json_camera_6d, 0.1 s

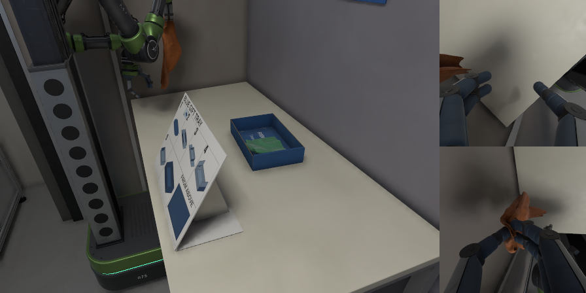R -248 -622 1378, -6 59 80, 24 79 -57, 0, tips 0 -11 146, 12 5 147, -12 5 148. L -384 -283 1440, 38 69 61, -57 69 -43, 66, tips 0 42 146, 12 -41 146, -12 -41 147. Base. Camera 625, -4 -85 -53
{"right": {"position": [-0.248, -0.622, 1.378], "rotation": [0.969, -0.155, 0.192, 0.239, 0.790, -0.565], "gripper": 0.000, "thumb": [0.000, -0.011, 0.146], "index": [0.012, 0.005, 0.147], "middle": [-0.012, 0.005, 0.148]}, "left": {"position": [-0.384, -0.283, 1.440], "rotation": [0.725, 0.188, -0.662, -0.575, 0.694, -0.433], "gripper": 0.066, "thumb": [0.000, 0.042, 0.146], "index": [0.012, -0.041, 0.146], "middle": [-0.012, -0.041, 0.147]}, "base": [0.000, 0.000, 0.000]}

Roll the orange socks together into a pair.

{"right": {"position": [-0.248, -0.622, 1.377], "rotation": [0.969, -0.155, 0.192, 0.238, 0.790, -0.565], "gripper": 0.000, "thumb": [0.000, 0.009, 0.136], "index": [0.012, -0.009, 0.140], "middle": [-0.012, -0.010, 0.140]}, "left": {"position": [-0.384, -0.283, 1.440], "rotation": [0.725, 0.189, -0.662, -0.575, 0.695, -0.432], "gripper": 0.067, "thumb": [0.000, 0.042, 0.146], "index": [0.012, -0.041, 0.146], "middle": [-0.012, -0.041, 0.146]}, "base": [0.000, 0.000, 0.000]}
